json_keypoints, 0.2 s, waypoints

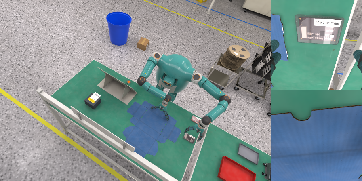R 447 82 -1, 32 0 -95, 9 100 3, 126, tips 0 -103 125, 12 103 128, -12 101 129. L 514 441 95, 21 -3 -98, 0 100 -3, 122, tips 0 71 145, 12 -69 147, -12 -69 147. Base. Camera 1303 137 1464, -54 -23 -81, -51 85 10
{"right": {"points": [408.3, 82.5, 113.2, 440.1, 9.3, -2.4, 453.2, 154.7, 1.4], "thumb": [0.0, -102.8, 125.3], "index": [11.5, 102.9, 128.1], "middle": [-11.5, 101.5, 129.1]}, "left": {"points": [488.9, 444.3, 211.9, 514.2, 512.3, 92.8, 513.8, 370.2, 96.4], "thumb": [0.0, 70.7, 145.3], "index": [11.5, -68.6, 146.6], "middle": [-11.5, -68.5, 146.7]}, "base": [0.0, 0.0, 0.000]}

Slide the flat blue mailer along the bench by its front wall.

{"right": {"points": [378.8, 81.2, 104.4, 413.0, 8.7, -11.0, 419.3, 154.6, -8.3], "thumb": [0.0, -100.8, 126.0], "index": [11.5, 102.8, 128.9], "middle": [-11.5, 101.7, 128.6]}, "left": {"points": [489.3, 444.2, 212.3, 514.6, 512.2, 93.3, 514.3, 370.3, 96.8], "thumb": [0.0, 70.3, 145.4], "index": [11.5, -68.5, 146.7], "middle": [-11.5, -68.4, 146.8]}, "base": [-0.1, -0.2, 0.000]}
